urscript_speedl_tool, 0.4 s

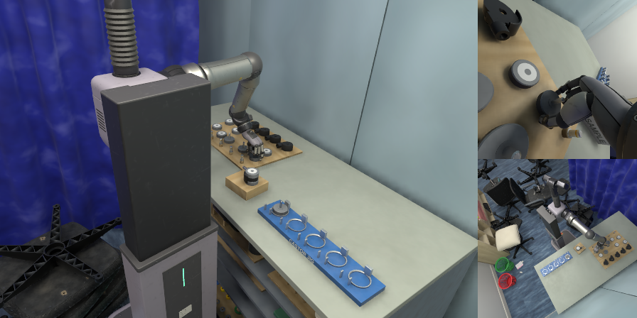R 97 736 1284, 0 100 0, 75 0 -66, 33, tips 13 8 105, 13 70 106, 5 36 62, -8 34 55. Base. Camera 763, 2 51 86, 100 -4 0

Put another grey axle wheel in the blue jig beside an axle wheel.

speedl(in_tool([0.000, 0.000, 0.000, 0.00, 0.00, 0.00]), a=5)
rq_move(206)
set_thumb([0.000, 0.023, -0.001])
set_index([0.001, -0.023, -0.001])
set_middle([0.000, -0.002, -0.004])
set_ring([0.000, 0.000, -0.003])
set_base([0.000, 0.000, 0.000])
